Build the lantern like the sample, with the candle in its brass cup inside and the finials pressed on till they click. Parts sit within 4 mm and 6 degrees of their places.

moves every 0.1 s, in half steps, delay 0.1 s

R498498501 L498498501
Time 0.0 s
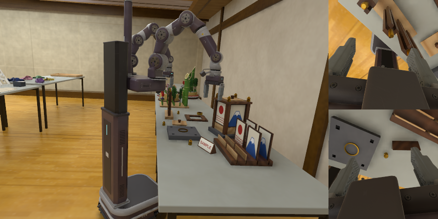C512 R571548539499600501561501421094e528439557 L506550686499600500561500420094e470436668

R498492501 L497494499
R497480499e500482500 L496482500e500482500
R496464500e500464500 L496464502e501466502
R496452500e498456501 L498452501e497456499
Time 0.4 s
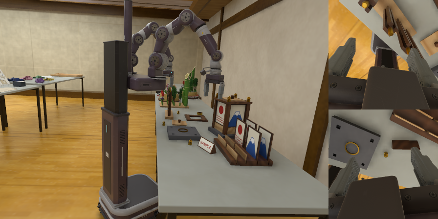C512 R571546539499600501561501421094e528437557 L506548686499600500561500421094e470434668

R496448502e495456503 L496450500e495456498
R496452502e496458502 L496454500e497458499
R498458501e500460500 L498458501e500460500
R498460501e502460499 L498462501e501462502
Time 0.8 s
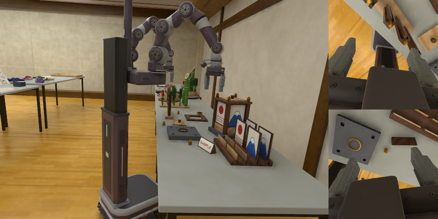C512 R570535539499600501561501421094e527427557 L506537686499600500561500421094e469425668

R497466499e504464498 L497468499e504464503
R496480500e507474497 L496480500e508474503
L496492502
L498498501
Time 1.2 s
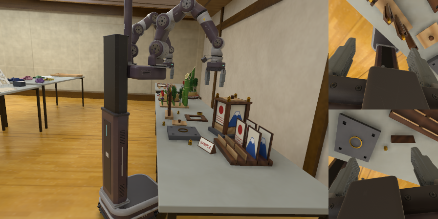C512 R570529539499600501561501421094e528420557 L506531686499600500561500421094e470417668

R498496501
hold
hold
B500500498
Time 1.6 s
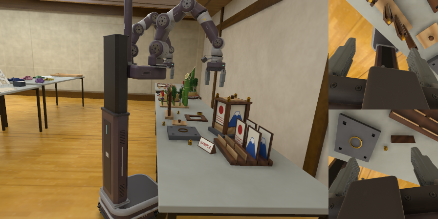C512 R571529539499600501561501421094e528420557 L506531686499600500561500421094e470417668

B501500492
B502500483
B503500474
B505500466
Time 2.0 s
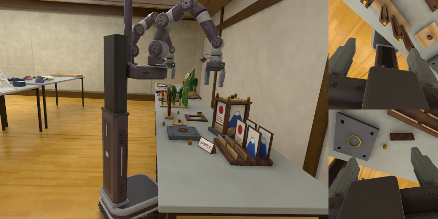C512 R569529535499600501558501419094e527420555 L510531685499600500558500418094e472417668

B506499458
B506499450
B507499444
B508499438
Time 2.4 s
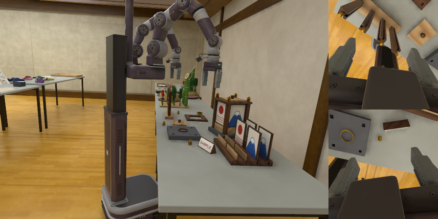C512 R561529520499600501546501411094e523420546 L523531677499600500546500411094e483417665

B509499432
B509499428
B510499425
B510499422
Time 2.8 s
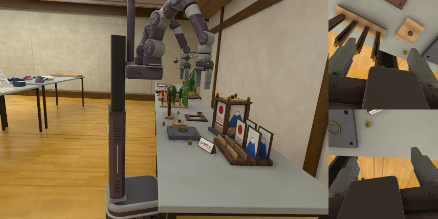C512 R544529500499600501526501404094e513420534 L541531661499600500526500403094e498417659

B510499419
B510499419
B511499420
B510499421
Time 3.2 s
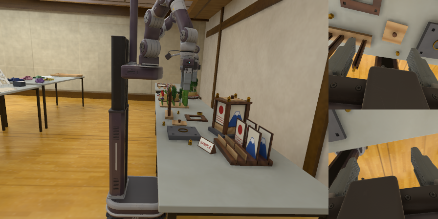C512 R521529482499600501502501400094e499420522 L556531638499600500502500400094e515417647

B510499424
B509499428
B509499432
B508499437
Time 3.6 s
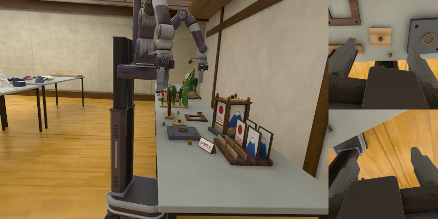C512 R495529470500600501479501402094e483420514 L566531615499600501479501402094e528417632

B508499442
B507499449
B505500457
B504500465
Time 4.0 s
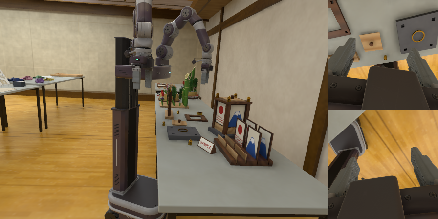C512 R475529466500600501462501407094e469420511 L569531596499600501462501407094e535417619

B504500473
B503500481
B501500490
hold
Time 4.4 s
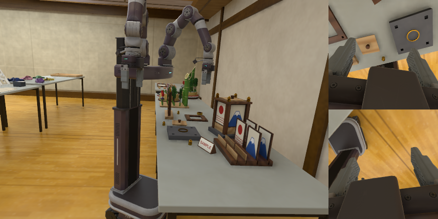C512 R466529465500600501456501410094e463419511 L569531588499600501456500410094e537417612

hold
hold
L501512526500502500500
L505528553500504500495
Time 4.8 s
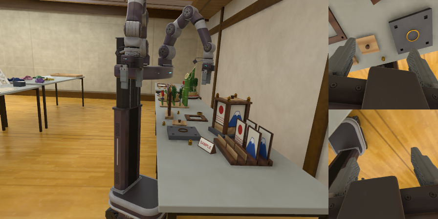C512 R465529465500600501456501410094e462420511 L569531588500600501455500411094e537417612

L509540575500504500500
L509548591500506500497
L510550597499506498500
L508550598501506497497
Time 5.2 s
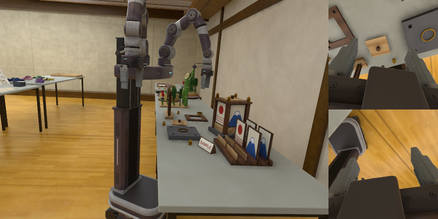C512 R465529465500600501456501410094e463419511 L571541605499600500452500413086e543420617

L508550596502508499500
L508552598502508499497
L510552597502506499500
L510552597502506499497
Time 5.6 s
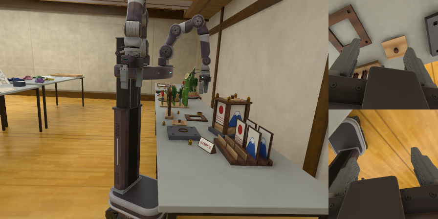C512 R465529465500600501456501410094e462420511 L573553625499600500447499415080e553427627

L510552597501506497500
L511550599501506497497
L509550600502508499500
L510550597502508499500
